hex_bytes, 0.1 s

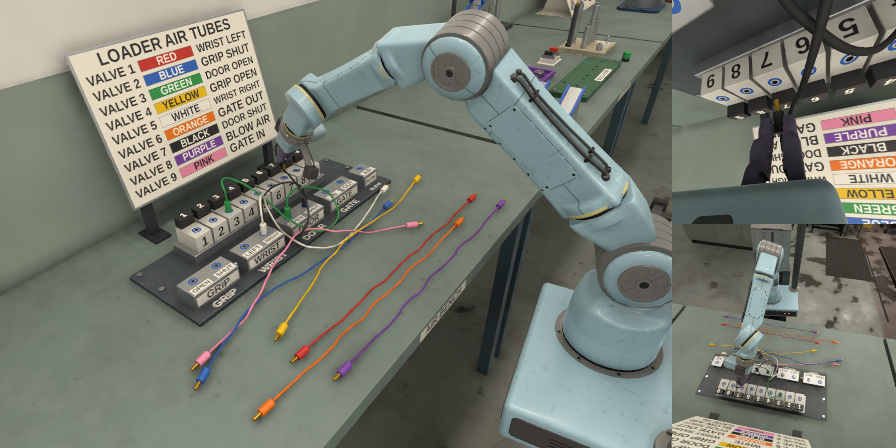R -133 495 982, -39 80 44, -74 1 -67, 11. Base. Camera 1472, -2 57 82, 100 3 0

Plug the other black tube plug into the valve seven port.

8187FD8317FD7F67FFFFF800800800
